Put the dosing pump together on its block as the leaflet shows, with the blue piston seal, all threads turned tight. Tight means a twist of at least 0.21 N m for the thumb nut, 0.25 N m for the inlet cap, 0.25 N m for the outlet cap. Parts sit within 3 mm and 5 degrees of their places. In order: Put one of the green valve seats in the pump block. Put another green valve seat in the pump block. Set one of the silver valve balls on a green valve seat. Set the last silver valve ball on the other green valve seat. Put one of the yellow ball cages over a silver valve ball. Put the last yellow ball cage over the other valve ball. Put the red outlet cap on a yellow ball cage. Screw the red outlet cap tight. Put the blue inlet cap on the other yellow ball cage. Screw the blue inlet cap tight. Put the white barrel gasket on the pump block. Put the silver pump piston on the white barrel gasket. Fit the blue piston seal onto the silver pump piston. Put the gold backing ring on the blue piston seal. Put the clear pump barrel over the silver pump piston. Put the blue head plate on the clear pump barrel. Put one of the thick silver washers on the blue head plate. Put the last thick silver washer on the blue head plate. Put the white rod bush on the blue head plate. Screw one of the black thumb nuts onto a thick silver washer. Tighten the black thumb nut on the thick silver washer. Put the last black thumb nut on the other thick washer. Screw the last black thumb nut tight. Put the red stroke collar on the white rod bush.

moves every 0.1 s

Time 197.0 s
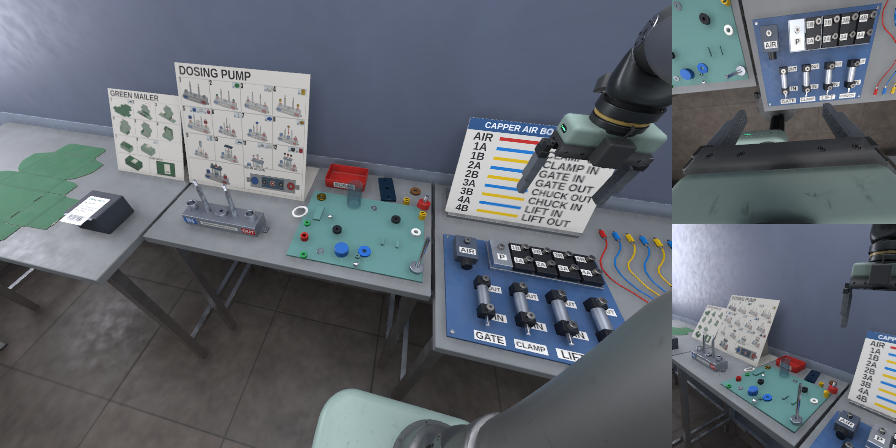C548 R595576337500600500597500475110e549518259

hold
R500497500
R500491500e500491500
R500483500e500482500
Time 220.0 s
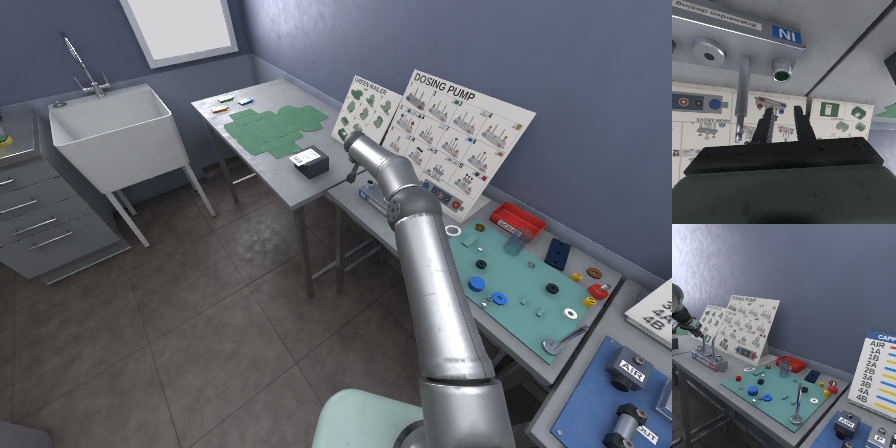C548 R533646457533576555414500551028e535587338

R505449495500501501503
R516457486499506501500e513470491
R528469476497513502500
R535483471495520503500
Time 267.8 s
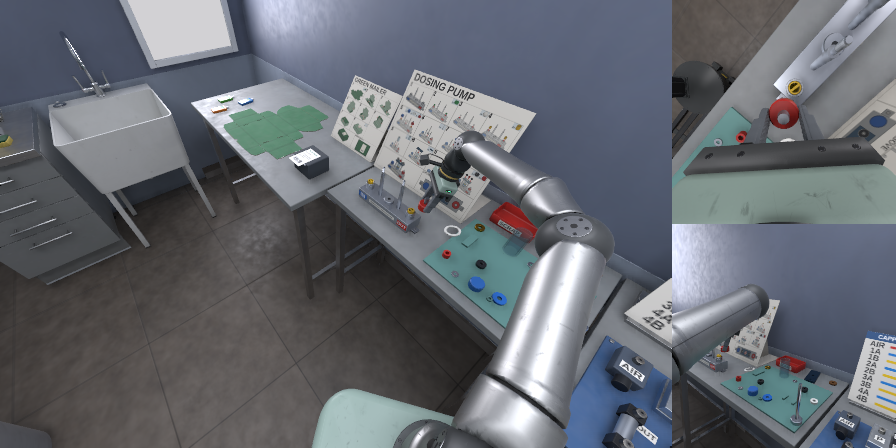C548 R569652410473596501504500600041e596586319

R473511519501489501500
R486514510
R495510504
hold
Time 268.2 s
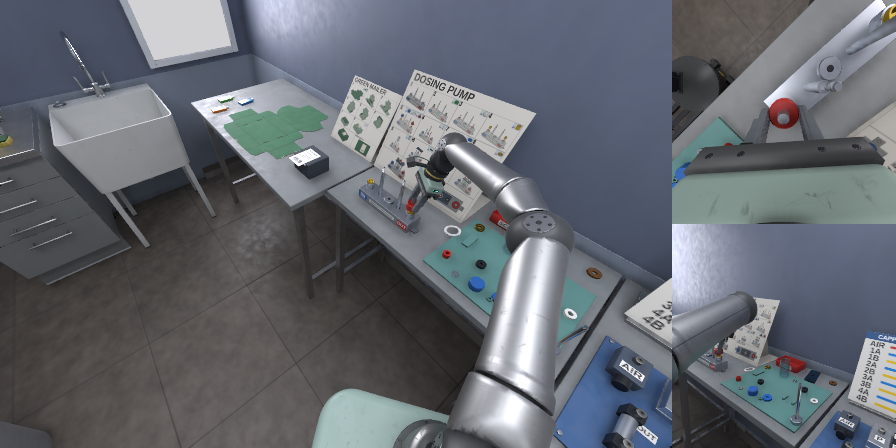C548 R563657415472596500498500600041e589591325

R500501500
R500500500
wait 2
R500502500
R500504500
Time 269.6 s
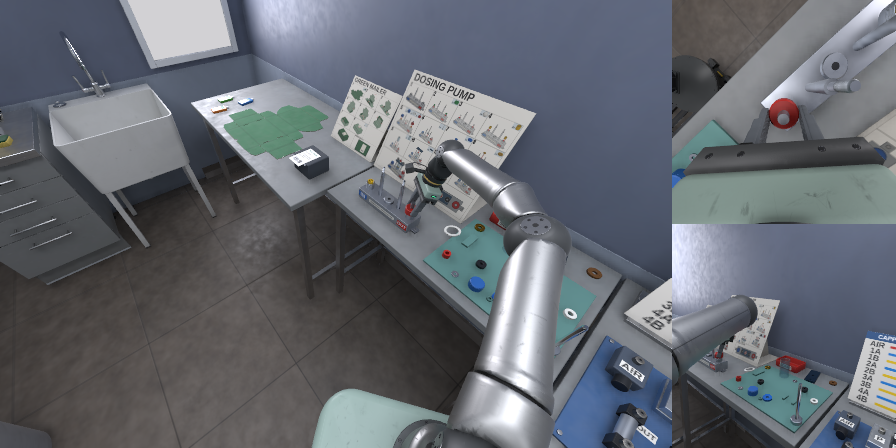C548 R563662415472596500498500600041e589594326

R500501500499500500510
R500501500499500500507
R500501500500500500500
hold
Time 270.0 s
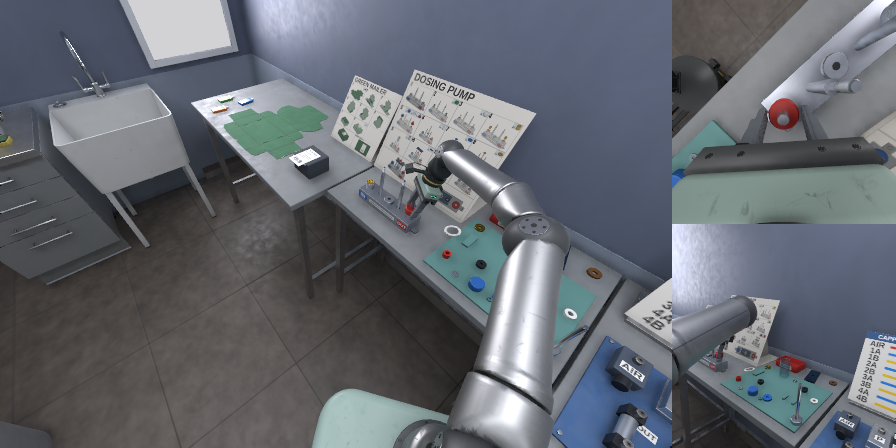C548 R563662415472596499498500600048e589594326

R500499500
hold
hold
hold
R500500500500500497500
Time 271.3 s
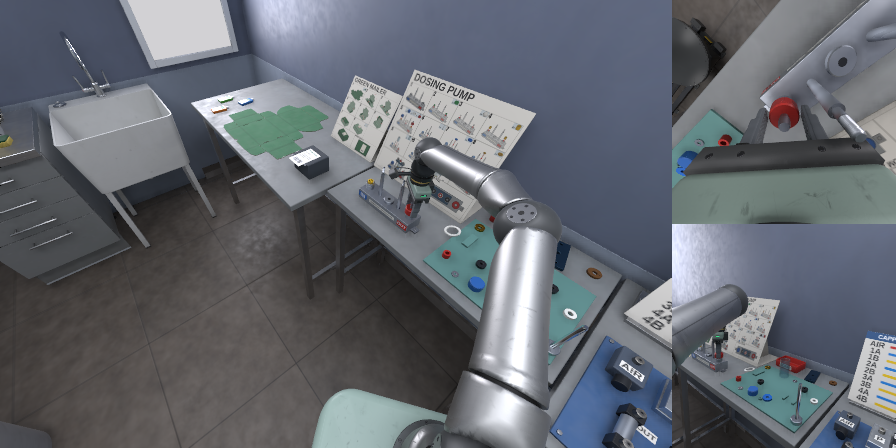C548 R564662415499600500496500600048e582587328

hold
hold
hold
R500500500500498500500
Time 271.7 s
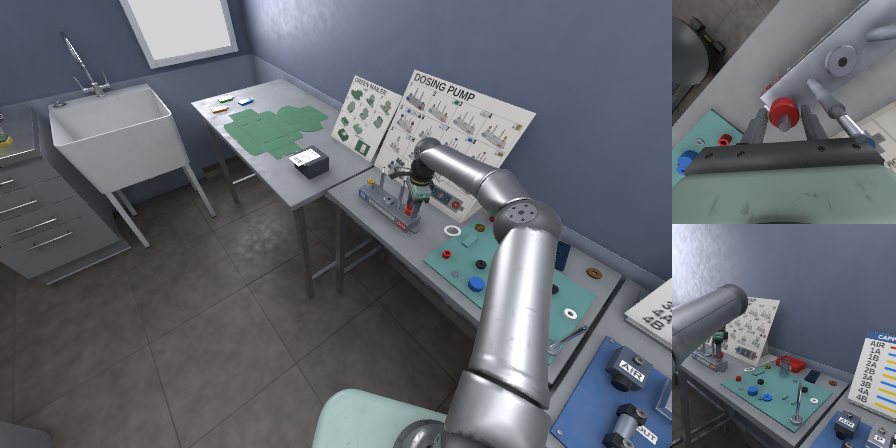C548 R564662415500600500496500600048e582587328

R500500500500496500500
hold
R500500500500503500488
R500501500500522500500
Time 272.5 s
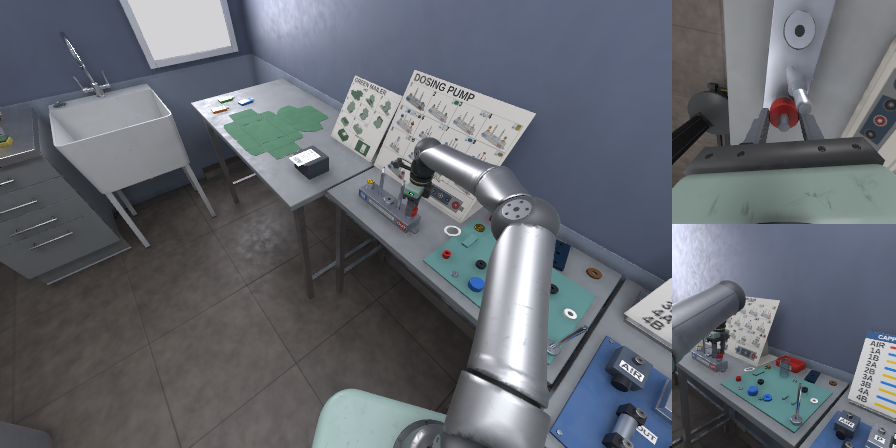C548 R564663415500600500567500574041e580585328

R500501500500551500500
R500501500500551500500e495495500
R500501500500550500500
R500501500500551500500
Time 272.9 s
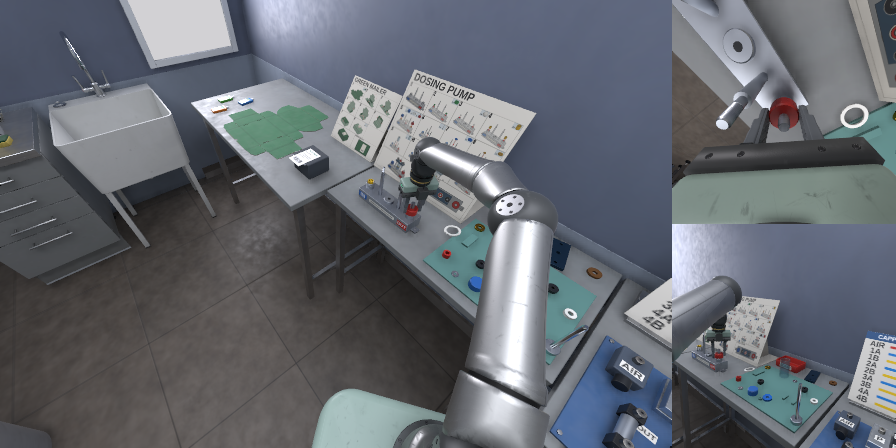C548 R564662415500600500600500505041e578582328

R500501500500547500500
R500501500500529500500
hold
R499501500500501500500
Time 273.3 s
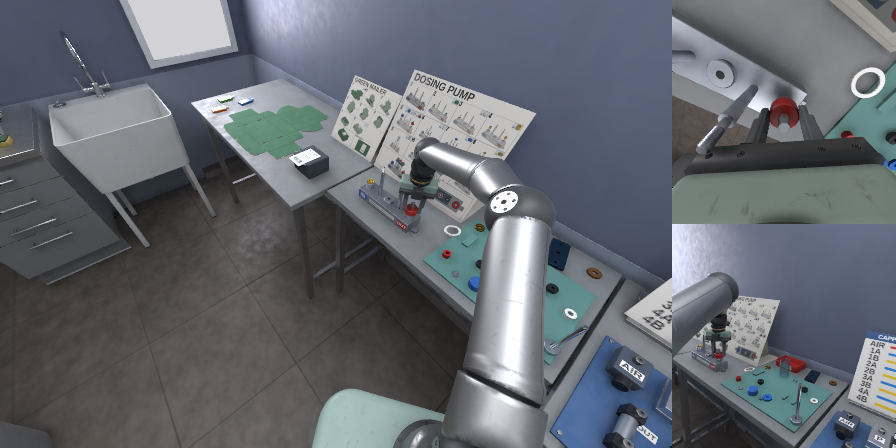C548 R564662415500600500595500470041e575580329

hold
R500501500500496500510
R500501500500477500507e507505498
R500500500500456500500
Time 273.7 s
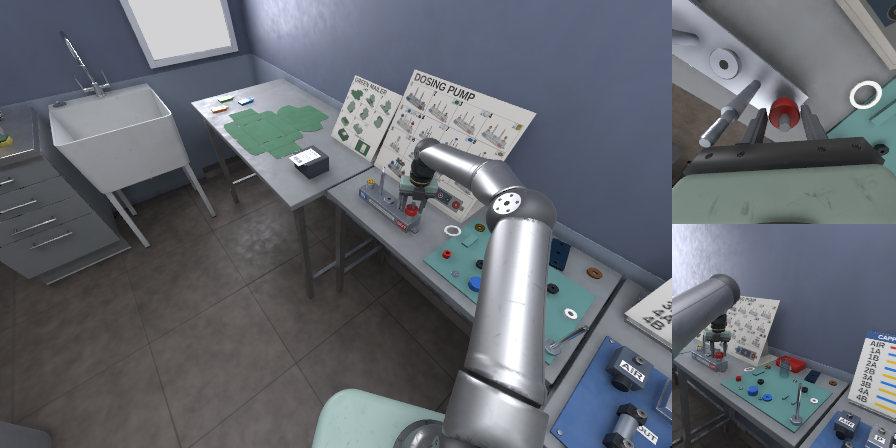C548 R564663415500600500600500494048e576581328

R500499500500447500500
R500499500500446500500
R500500500500446500500e508508499
R500500500500446500500
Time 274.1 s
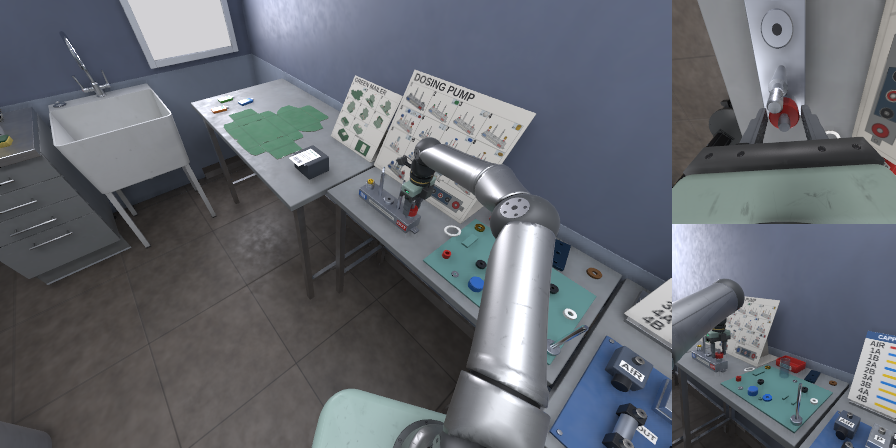C548 R563662415500600500579500562048e579584328

R500500500500445500500
R500500500500449500500
R500500500500469500500e504505499
R500500500500494500488
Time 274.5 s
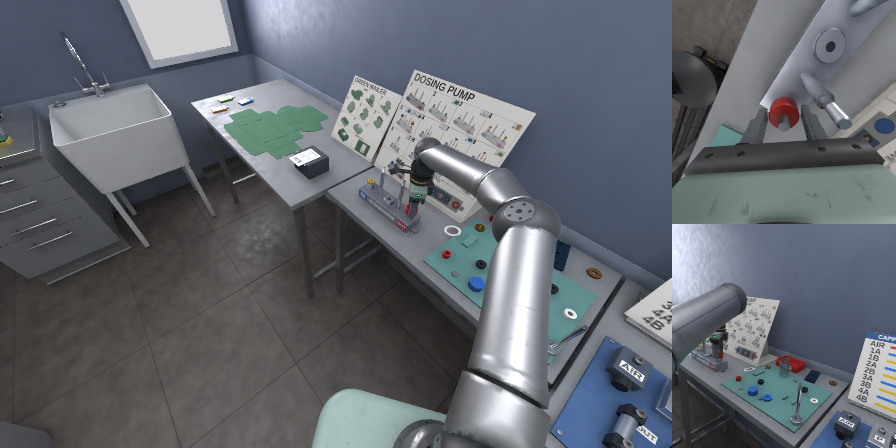C548 R563662415500600500521500598048e581586328

R500500500500522500500
R500500500501544500500
R499500500501553500500e496493500
R499500500500554500500
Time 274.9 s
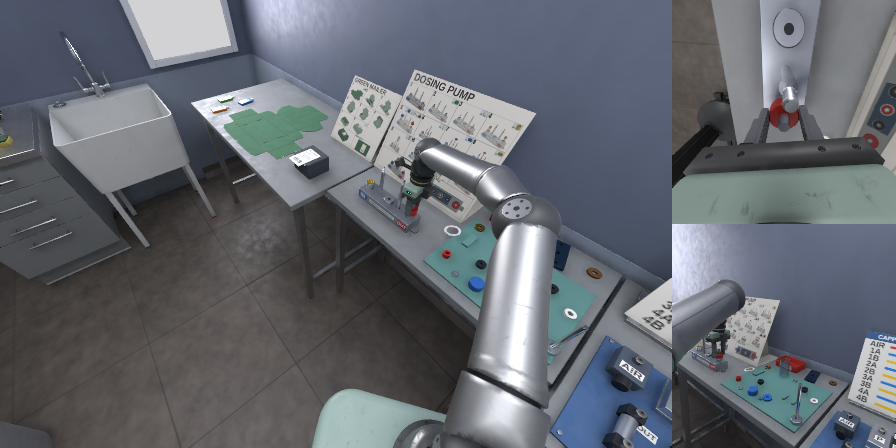C548 R563662415500600500576500565041e580584328

R500500500500554500500
R500500500500555500500e494494501
R500500500500554500500
R500500500500550500500
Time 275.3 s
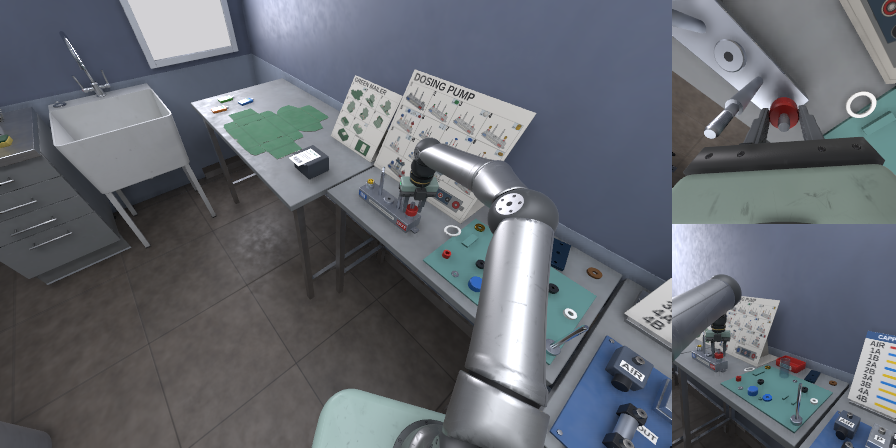C548 R564663415500600500599500488041e577581328

R500500500500531500500
R500500500500511500500
hold
hold
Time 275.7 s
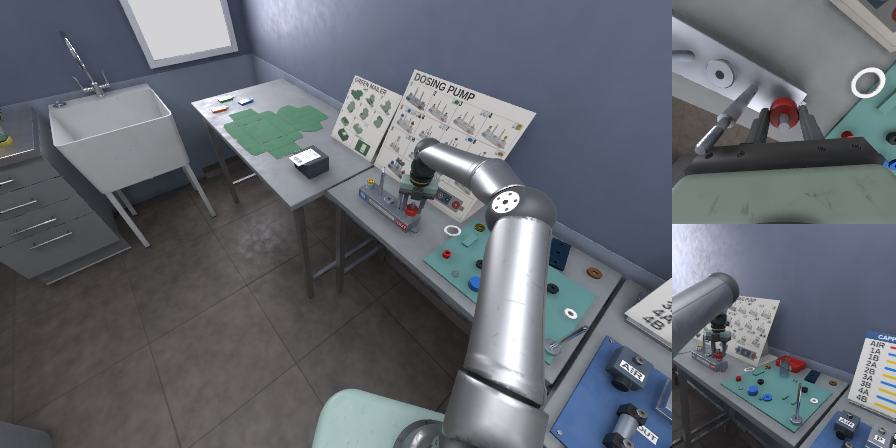C548 R564663415500600500595500470041e576580328

R500500500500477500510
R499500500500454500507e508508500
R500500500500446500500
R501500500500446500500
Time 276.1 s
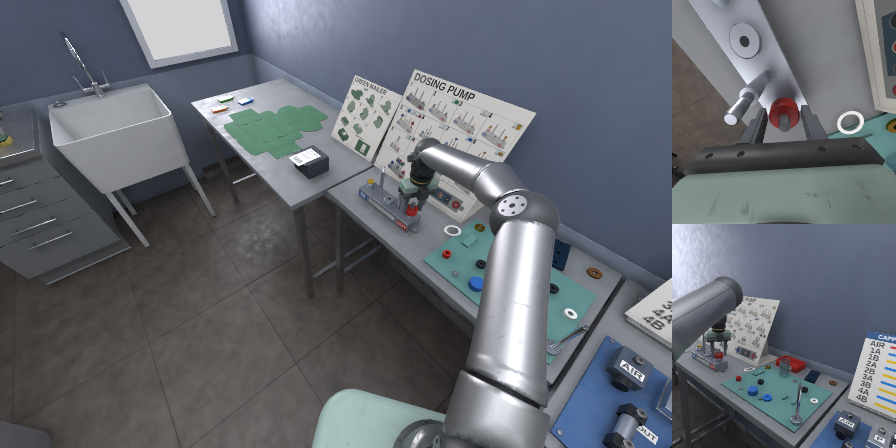C548 R564662415500600500594500535048e578582328

R500500500500446500500
R500500500500446500500e506507500
R500500500500446499500
R500500500500449499500e506508500
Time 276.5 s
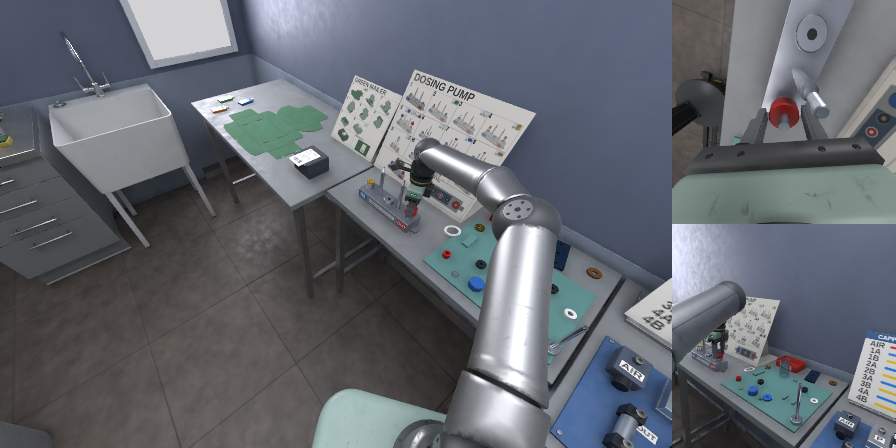C548 R563663415500600500538500592048e581585328

R499500500500469500500
R501501500500494500488
R500500500500522500500
R500500500500544500500
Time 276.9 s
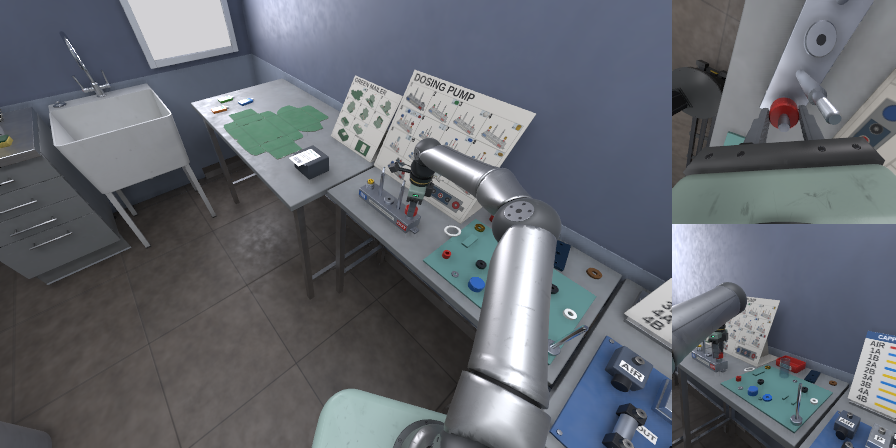C548 R563663415500600500544500590041e581586328

R500500500500552500500
R500500500500554500500e495494500
R500500500500554500500
R500500500500554500500
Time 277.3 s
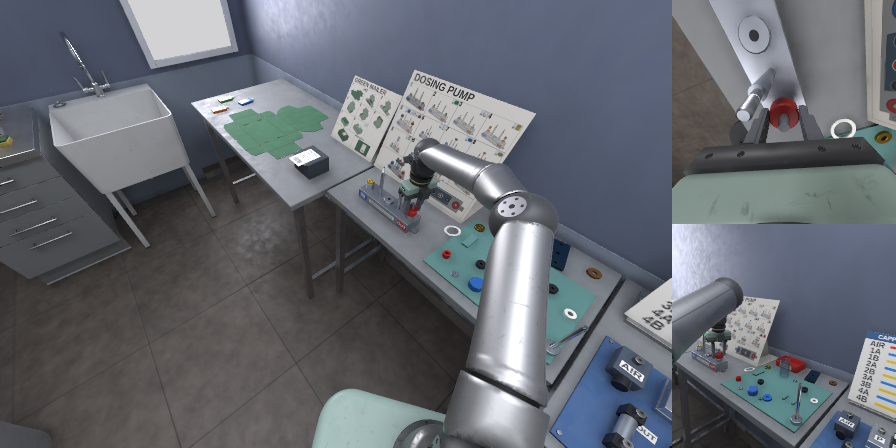C548 R564663415500600500596500528041e578583328

R500500500500555500500e494494500
R500500500500551500500
R500500500500531500500
R499500500500510500500
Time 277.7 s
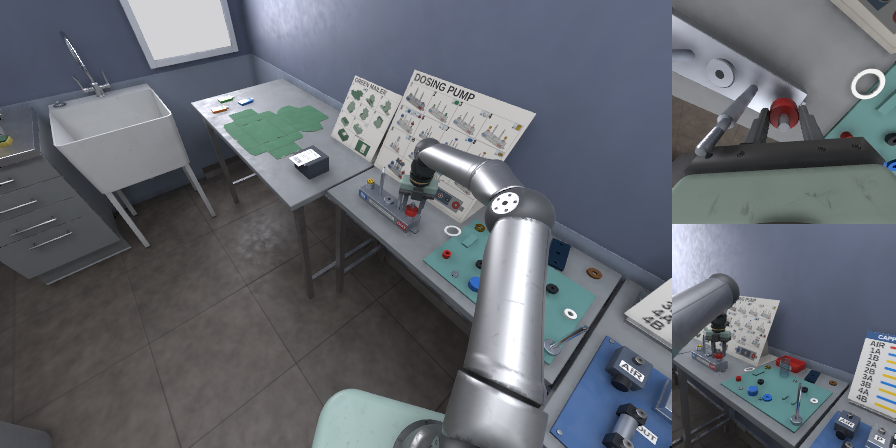C548 R564663415500600500596500471041e576580329

hold
hold
R500500499500478500510
R500500499500456500507
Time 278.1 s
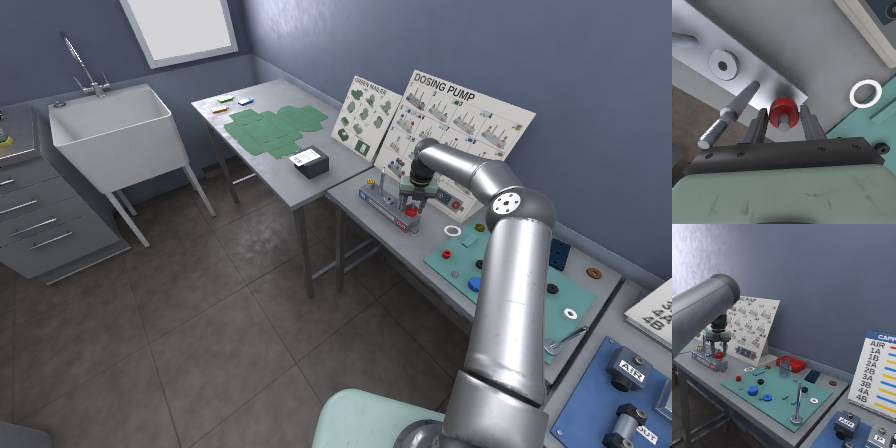C548 R564663415500600500598500483046e576581328

R500500500500450500500e508508499
R500500500500449500500
R501500500500449500500
R500499500500450500500
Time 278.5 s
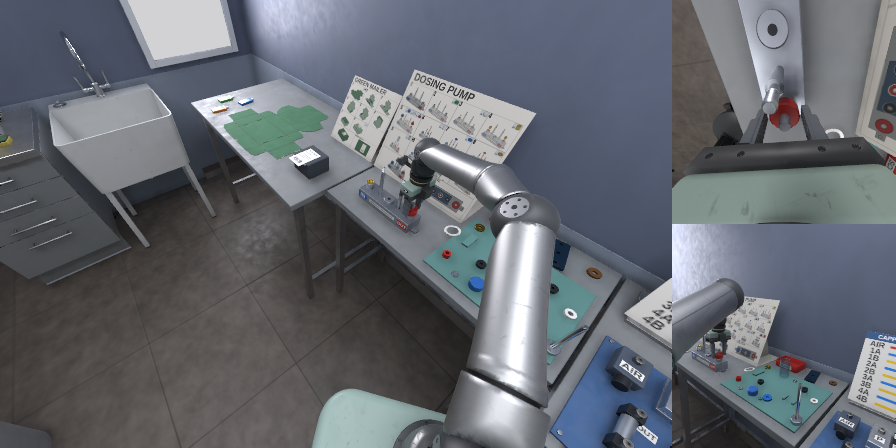C548 R563662415500600500576500565048e579583328

R500500500500450500500e507508500
R500501500500449500500
R500500500500449500500
R500500500500453500500
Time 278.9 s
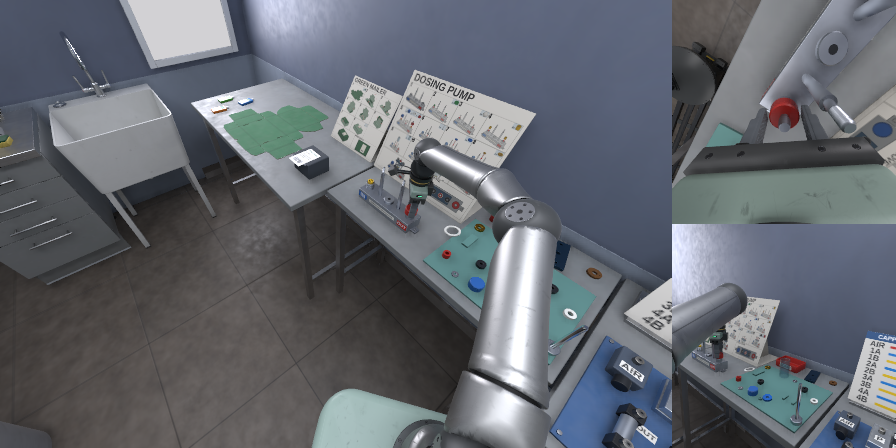C548 R563663415500600500509500600048e582586328

R500500500500472500500
R500500500500494500488
R500500500500520500500e500500500
R500500500500541500500
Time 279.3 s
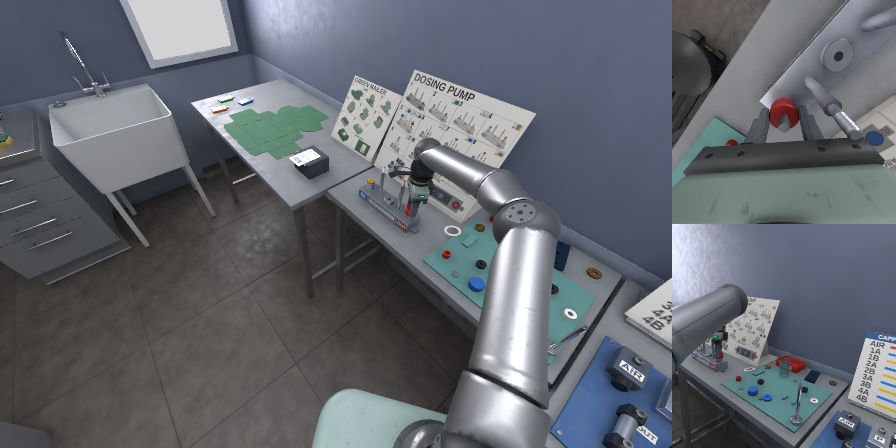C548 R563663415500600500506500600041e582587328

R500500500500550500500
R500500500500551500500e496494500
R500500500500551500500
R500500499500551500500
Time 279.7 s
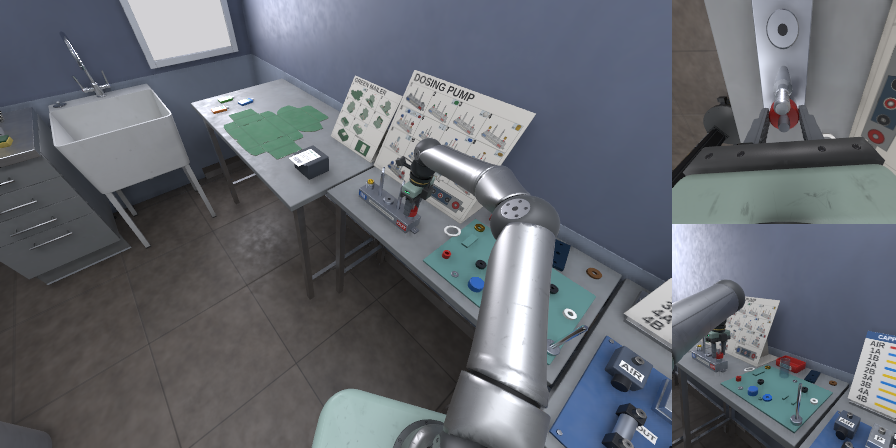C548 R563663415500600500581500559041e580584328

R500500499500550500500
R500500499500550500500e495495501
R500500499499551500500
R500500499499547500500
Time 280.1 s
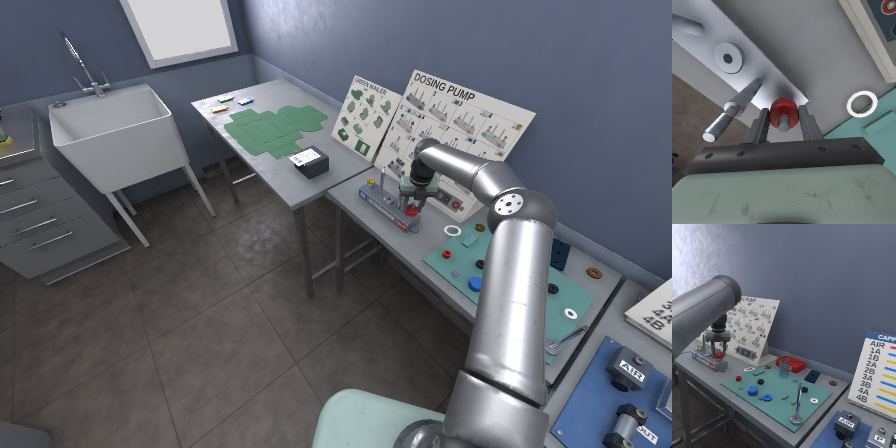C548 R563663415500600500600500495041e577581328

R500500499500529500500
R499500499500510500500
hold
hold
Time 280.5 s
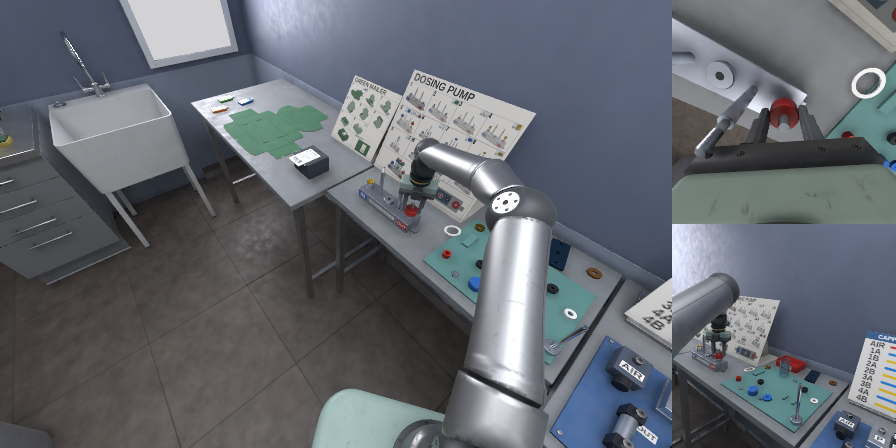C548 R564663415500600501595500469041e576580328

R499500499499476500510
R499500499499453500507e508509499
R499500499500446500500
R501501500500445500500
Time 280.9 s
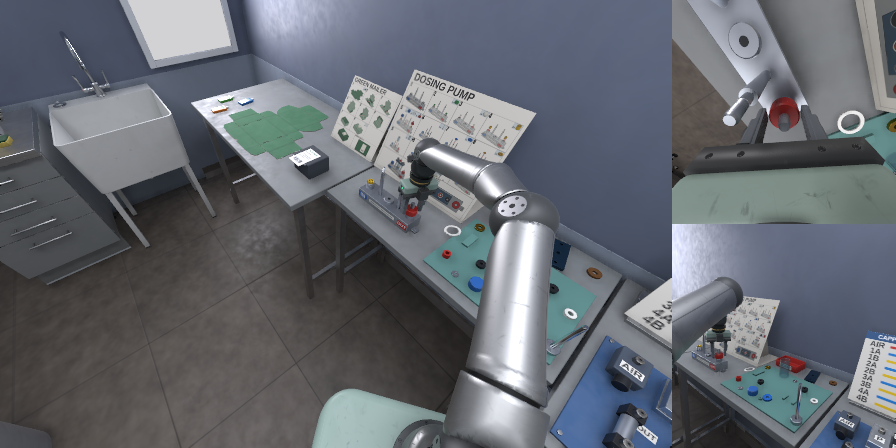C548 R563663415500600500594500534048e578582328

R500500500500445500500
R500500500500446500500e507508499
R500500500500446500500
R500500500500450500500
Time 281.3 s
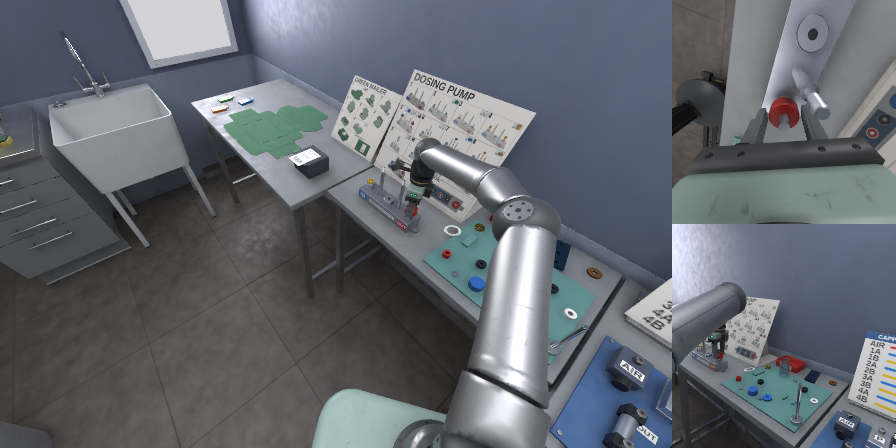C548 R563663415500600500538500593048e581585328

R500500500500469500500
R500501500500493500488
R500500500500522500500e500499500
R499499500500544500500
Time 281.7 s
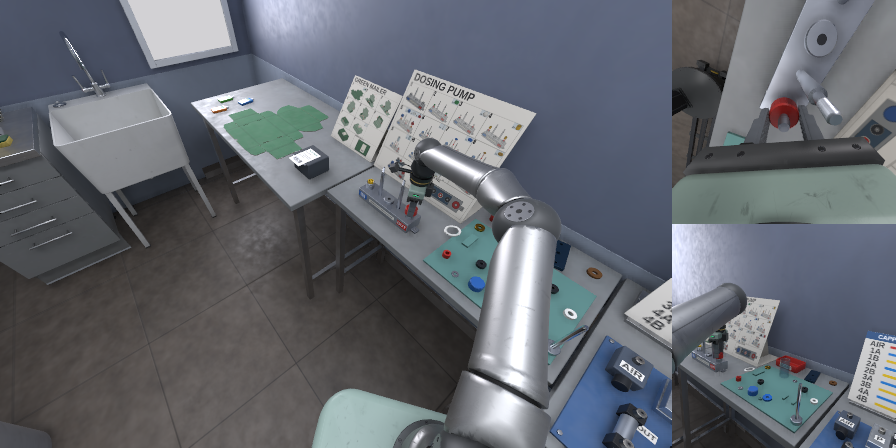C548 R564663415500600500544500590041e581586328

R500499500500553500500
R500499500500554500500
R500499500500554500500e495494500
R500500500500554500500
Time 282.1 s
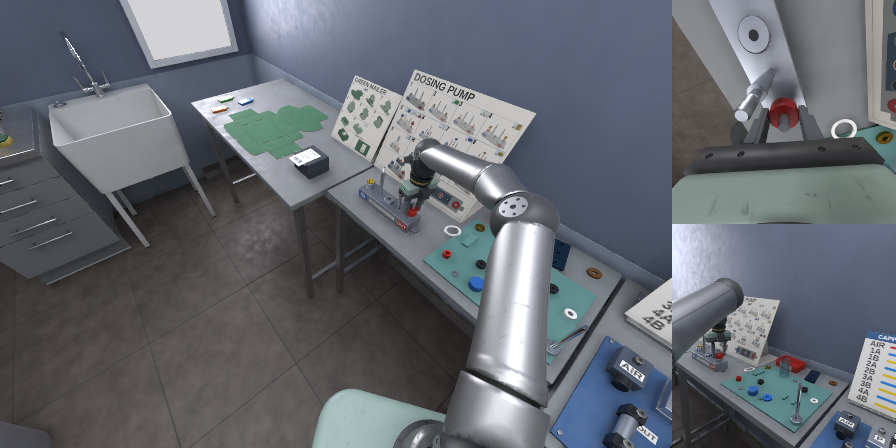C548 R564663415500600500593500538041e579583328

R500499500500554500500
R500499500500551500500
R500499500500532500500e497497500
hold
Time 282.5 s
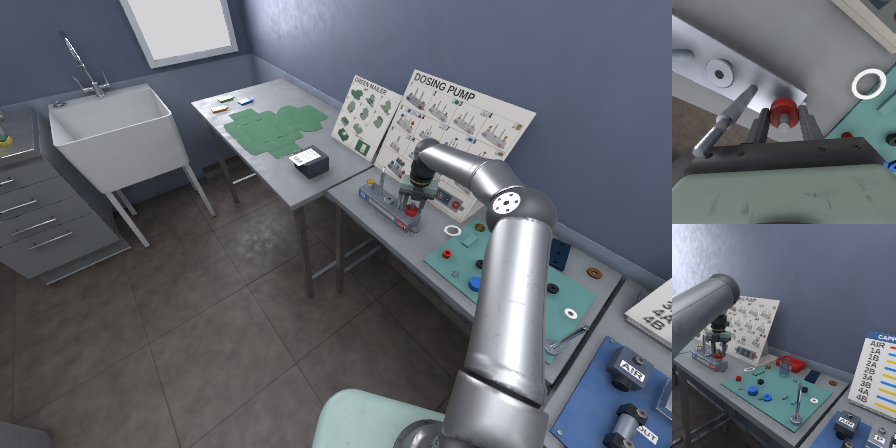C548 R564663415500600500596500471041e576580328

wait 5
R500498500
hold
hold
R500498500500479500510
R500498500500457500507
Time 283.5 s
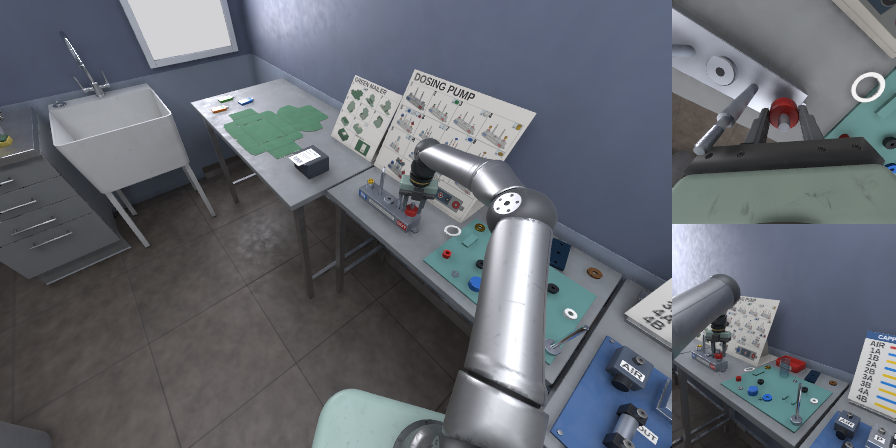C548 R564663415500600500598500483042e577581328

R500498500500450500500
R500501499500449500500e508508500
R500502499500449500500
R500501500500449499500
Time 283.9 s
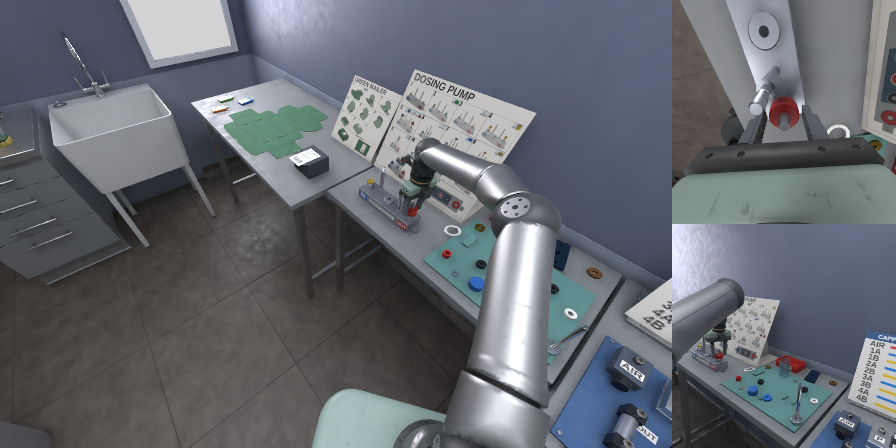C548 R563662415499600500582500557049e580583328

R500500500500450499500e506508500
R500500500500450500500
R500500500500450500500
R499500500500453500500
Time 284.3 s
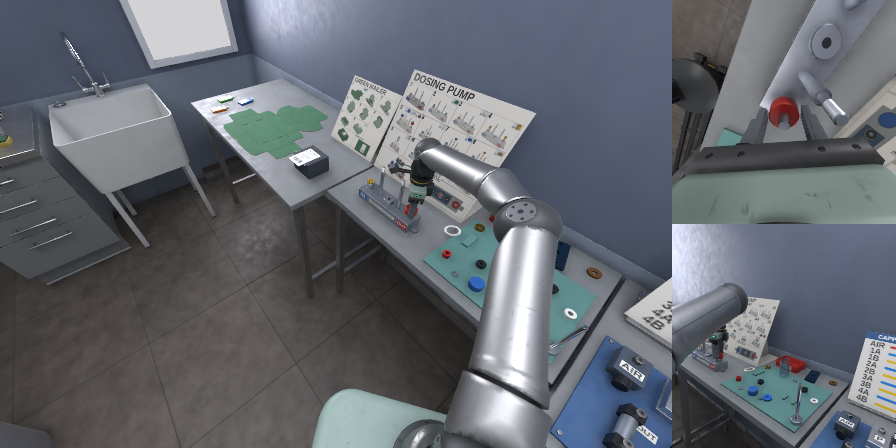C548 R563662415500600500518500598048e582586328

R500500500500471500500
R501500500500494500489
R500500500500520500500
R500500500500541500500e497497502
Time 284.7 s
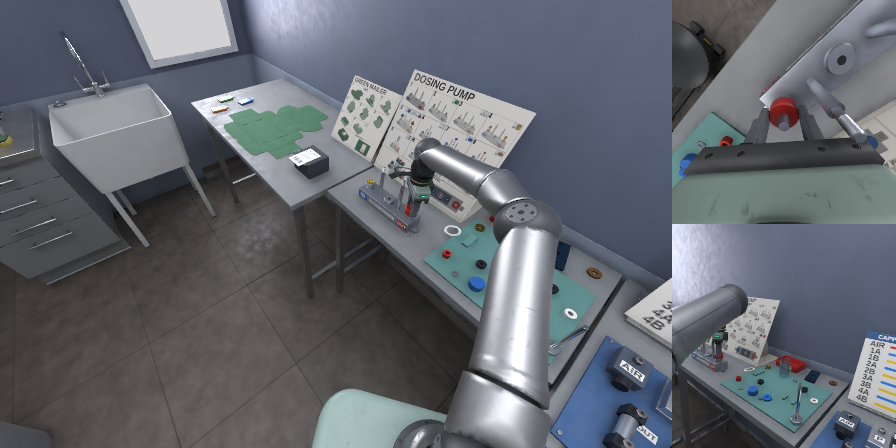C548 R564663415500600500499500600041e582586328

R500500500500550500500
R500500500500551500500
R500500500500551500500e496495500
R500500500500551500500
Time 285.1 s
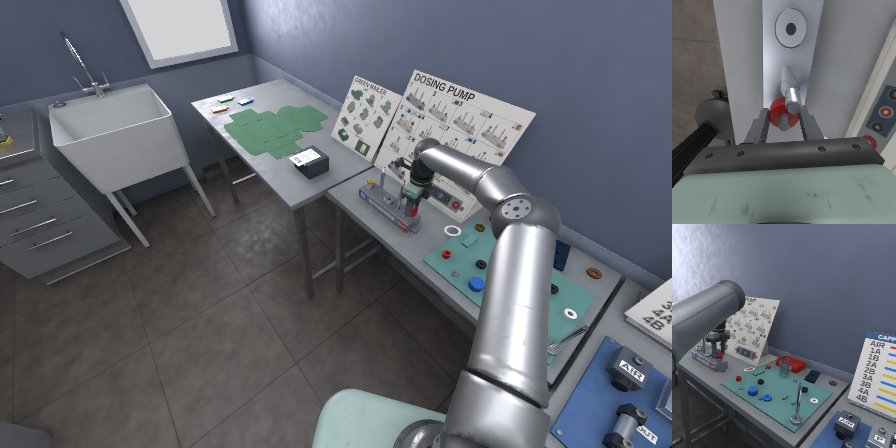C548 R564663415500600500568500574041e580584328

R500500500500550500500
R500500500500550500500
R500500500500551500500e495495500
R500500500500547500500
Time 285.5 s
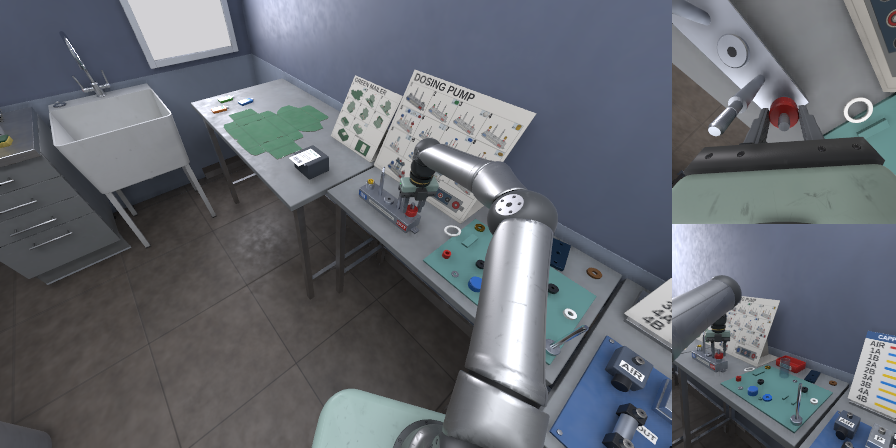C548 R564663415500600500600500495041e577581328

R500500500500529500500
R500500500500510500500
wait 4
R500501500
hold
hold
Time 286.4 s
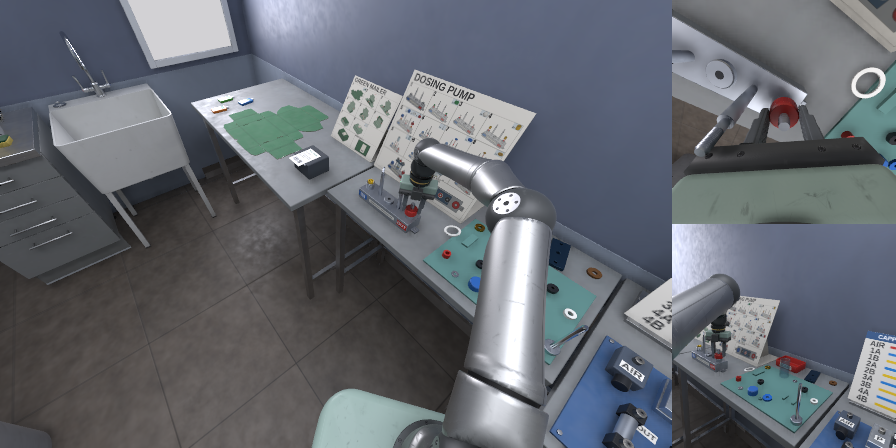C548 R564663415500600500595500470041e576581329

R500501500500477500510
R500501500500454500507
R500501500500446500500
R500500500500446500500e509509499
